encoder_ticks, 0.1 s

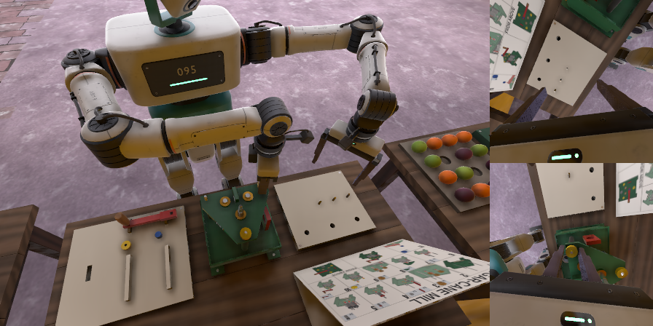R joints 95 -9 -88 74 -85 92 -164, 405 124 208, 0 0 -100, 92 -38 0, 36. L joints 112 70 -113 106 97 -86 -23, 426 371 189, 0 0 -100, -85 -53 0, 128. Torso joints 386. Base. Camera 688 -46 760, -54 22 -81, 35 94 2
3129,1942,1044,2890,1078,3098,182,36,3326,2839,760,3256,3149,1070,1788,128,386,0,0,2048

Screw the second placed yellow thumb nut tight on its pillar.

3129,1943,1044,2890,1077,3098,176,36,3326,2839,760,3256,3149,1070,1788,128,386,0,0,2048
